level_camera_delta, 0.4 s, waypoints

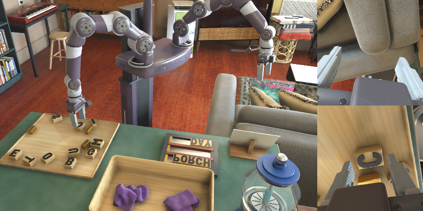R -387 838 1150, 0 100 0, 34 -1 94, 60. L 584 637 1327, 12 99 -10, -64 0 -77, 94. Base. Camera 895, 2 54 84, 100 -3 0

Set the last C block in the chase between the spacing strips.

R500520499500499501500 L499500499 B500500500
